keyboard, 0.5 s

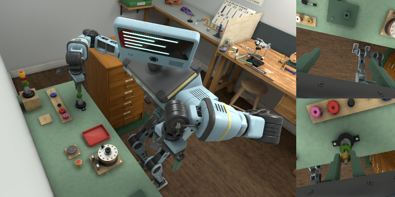R -315 812 953, 0 100 0, -58 0 82, 22. L 134 648 435, 0 100 0, -57 0 82, 110. Base. Camera 944, 7 66 75, 99 -11 0

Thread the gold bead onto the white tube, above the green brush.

R> f23 z14
